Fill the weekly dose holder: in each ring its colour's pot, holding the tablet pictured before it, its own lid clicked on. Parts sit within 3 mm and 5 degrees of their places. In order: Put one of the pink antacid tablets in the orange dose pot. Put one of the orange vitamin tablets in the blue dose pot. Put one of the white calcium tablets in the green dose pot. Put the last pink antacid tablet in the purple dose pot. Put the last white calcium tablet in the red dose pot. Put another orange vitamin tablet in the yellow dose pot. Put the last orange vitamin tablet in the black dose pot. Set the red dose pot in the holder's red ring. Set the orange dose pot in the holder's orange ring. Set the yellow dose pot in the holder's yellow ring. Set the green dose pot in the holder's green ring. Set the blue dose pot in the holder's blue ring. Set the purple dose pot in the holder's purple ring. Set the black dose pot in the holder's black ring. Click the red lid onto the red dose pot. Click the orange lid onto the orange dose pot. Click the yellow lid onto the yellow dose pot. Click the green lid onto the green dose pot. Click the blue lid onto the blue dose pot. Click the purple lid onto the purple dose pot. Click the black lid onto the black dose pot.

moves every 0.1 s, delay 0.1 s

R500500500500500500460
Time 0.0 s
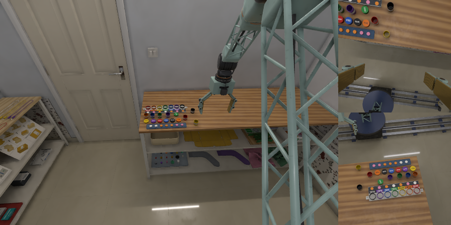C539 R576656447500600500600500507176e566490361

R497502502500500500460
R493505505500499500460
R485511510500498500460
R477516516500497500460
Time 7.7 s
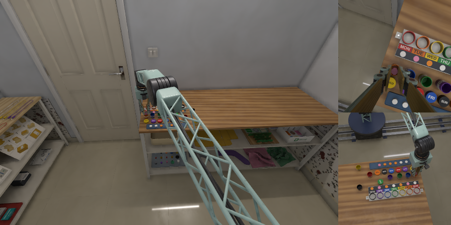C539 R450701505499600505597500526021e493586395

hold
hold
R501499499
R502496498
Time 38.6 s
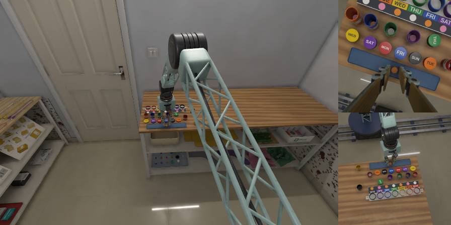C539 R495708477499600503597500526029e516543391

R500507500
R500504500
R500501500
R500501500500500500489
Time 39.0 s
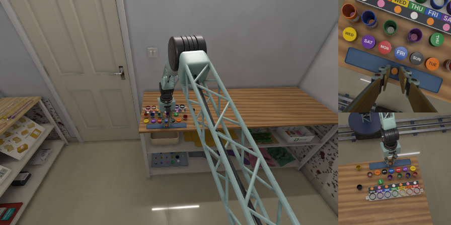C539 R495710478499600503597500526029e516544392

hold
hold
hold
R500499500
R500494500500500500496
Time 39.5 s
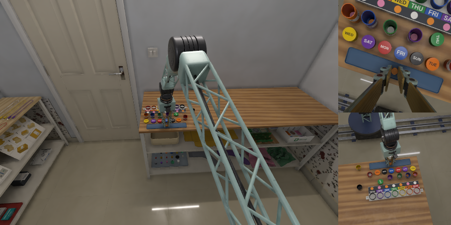C539 R495710477499600503597500526021e516544392

R503487502
R512480510
R524478518
R534483526
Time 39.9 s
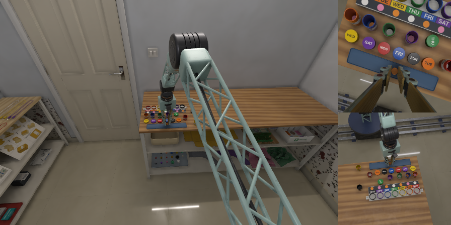C539 R498704480500600504597499526021e520541392

R540488531500500501500
R543494533
R544497533
R543499534
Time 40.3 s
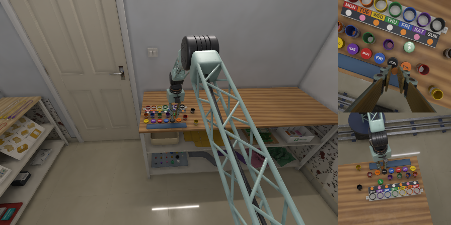C539 R516699494498600502597501526021e533548397

R543500534
R544500534
R543501534
R542502532
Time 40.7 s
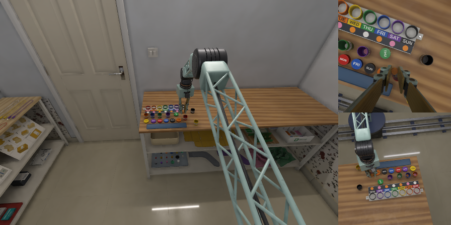C539 R535698508498600502597501526021e544563402

R538502530
R532502526
R525504520
R516505513
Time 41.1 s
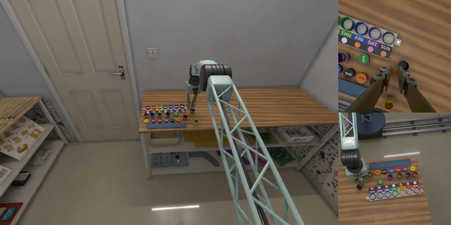C539 R550698520498600502597501526021e553581406

R508505508
R503503504
hold
hold
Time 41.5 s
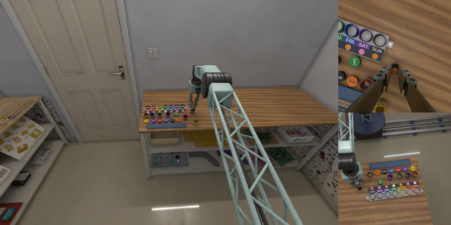C539 R554700523499600503597500526021e554585406

hold
R500503500
R500505500
R500505500
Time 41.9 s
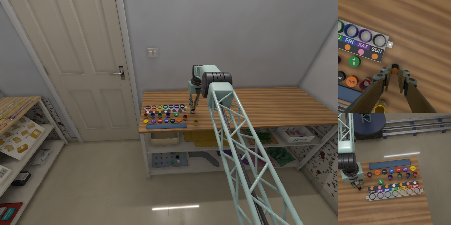C539 R554701523499600503597500526021e554585407

R500503500500500500510
R500502500500500500505
hold
R500500500
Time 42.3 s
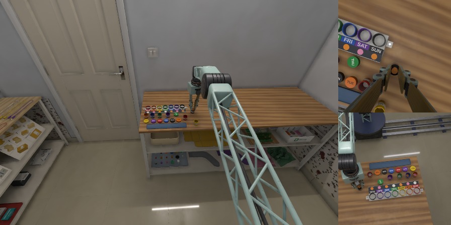C539 R554702523499600503597500526026e554586407

R500499500
R498495497
R496491494500501500500
R493490490501508502500
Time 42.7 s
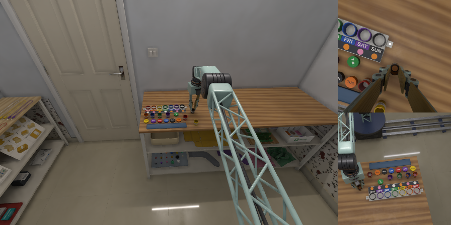C539 R553701522499600503597500525026e553581406

R491493488502517504520
R492495489502527507500
R494495492502534510500
R495498493501536511500
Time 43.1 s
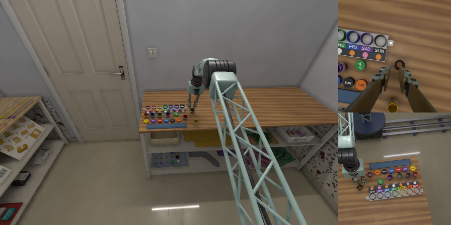C539 R550698518493599508600507495029e555564403

R495497491500536512500
R494497491499536513500
R493498490498536513500
R491498489497535514500
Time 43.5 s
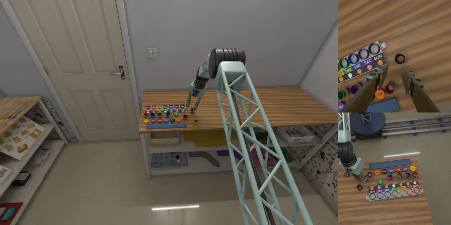C539 R547697514482597515579523443046e559553400

R491498488497535515500
R493497487496534515500
R492497488494534516500
R492498489493533517500
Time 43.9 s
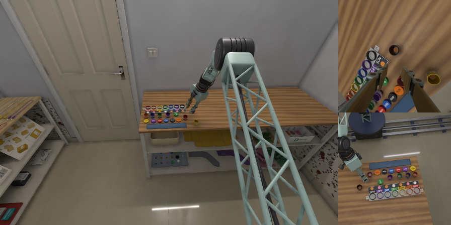C539 R544696509472593523532532411046e562544396

R493499491492532517500
R494499491491532518500
R494500493491531519500
R495500493491529518500
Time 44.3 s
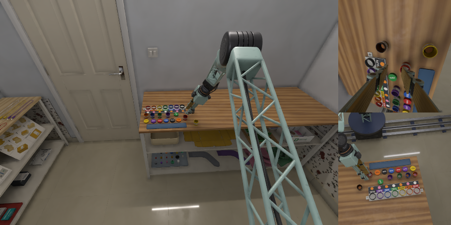C539 R541696504462588529476521405046e566540394

R495500493491526517500
R493501491493518513500
R492502488496510508500
R493505490498504504500
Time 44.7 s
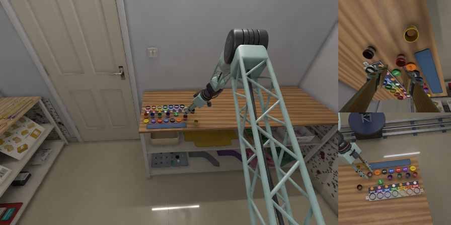C539 R538696502455583534444504417046e568539393

R496506494
R498505498
hold
R500500500
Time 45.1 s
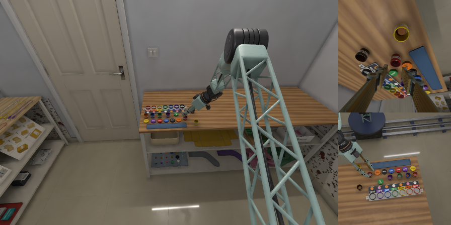C539 R536698499454582535441500419046e568539394

hold
R500501500
R500505500
R500510500
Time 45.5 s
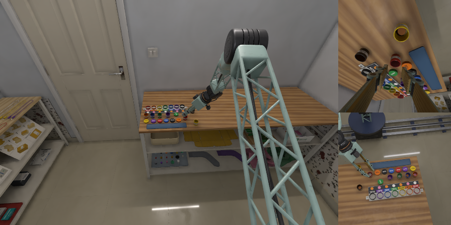C539 R536698499453582534441500419046e568539394

R500513501
R500513500
R500510500
R500506500
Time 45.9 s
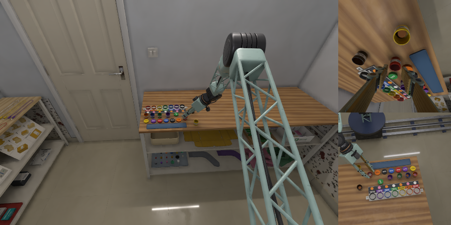C539 R536704499453582534441500419046e568544395

R500502500
hold
hold
R500500500500500500487
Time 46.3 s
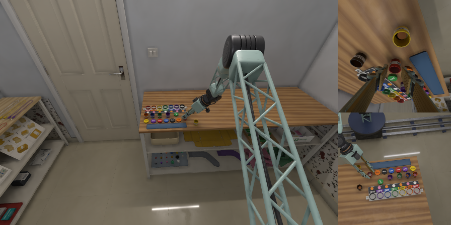C539 R536705499453582534441500419046e568544396

hold
hold
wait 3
R500499500
R500494500
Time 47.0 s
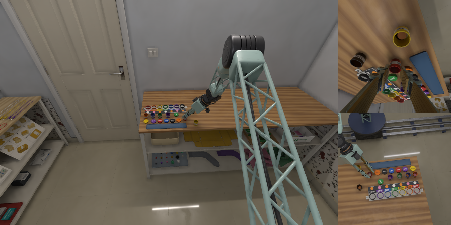C539 R536705499453582534441500419037e568544396

R498487501
R489479505
R478476510498500500500
R466479516495500500500
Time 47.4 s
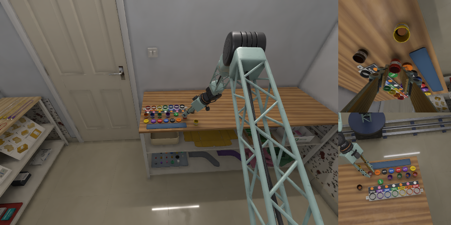C539 R533698500453581534441500419037e565540394

R460485520493500501500
R459493522493500502500
R460496521493500503500
R460499521493501504500
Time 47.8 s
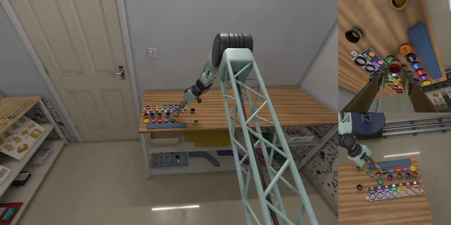C539 R516692509453585524441490420037e554548398

R460500520494501503500
R459502519501500502500
R458502516508500501500
R458502514511501500500
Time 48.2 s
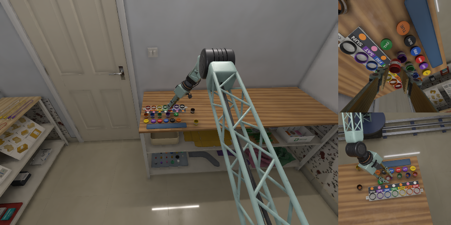C539 R499693517451585518442484420037e543558401

R459501514510502499500
R459502514510501498500
R459502515509500498500
R460503516506501499500
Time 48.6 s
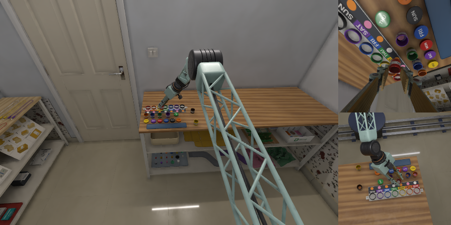C539 R480693523453583530442496419037e531559400

R460503517
R460503518
R461504518
R465504515
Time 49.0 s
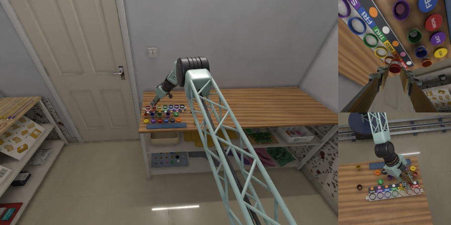C539 R463694530454583532441499419037e521571401

R472504513
R482504509
R490505505502500501500
R496503502
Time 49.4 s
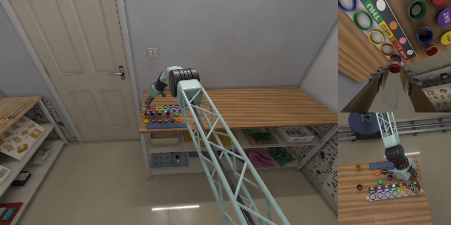C539 R453696535455583532441499419037e516579401

hold
hold
R500504501
R500509502
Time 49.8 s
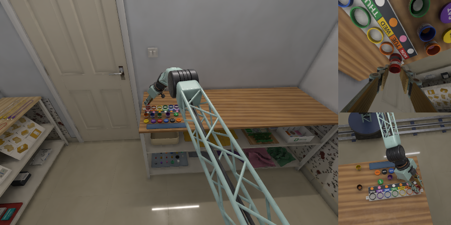C539 R452697535454582534441500419037e515580402

R499512501
R500511500
R500508500
R500505501500500500510
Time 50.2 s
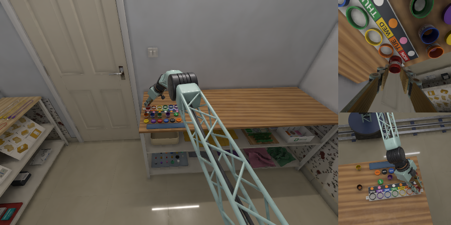C539 R451701536454582534441500419037e515584402

R500502501500500500508
hold
hold
R500499499
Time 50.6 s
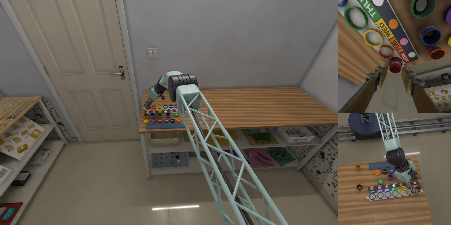C539 R451702536454582534441500419046e515585402

R500495499
R500489500
R500479500
R500473497500500500500
